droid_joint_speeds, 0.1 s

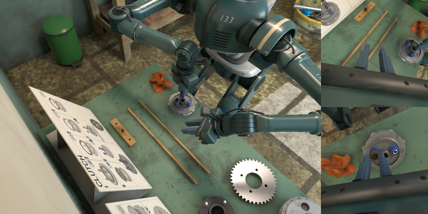R joints 87 7 -90 115 -93 91 -63, 286 46 64, 0 0 -100, 15 99 0, 19. L joints 71 81 -75 122 -66 45 -38, 422 210 128, 32 -70 -64, -91 -41 -1, 22. Torso joints 312. Base. Camera 788 506 889, -37 -45 -81, -77 64 0

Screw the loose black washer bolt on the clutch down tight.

[0.04, -0.01, -0.03, -0.01, 0.03, -0.05, -2.26, 0.83, 0.00, 0.00, 0.00, 0.00, 0.01, 0.00, -0.01, 0.80, 0.000, 0.000, 0.000, 0.00]
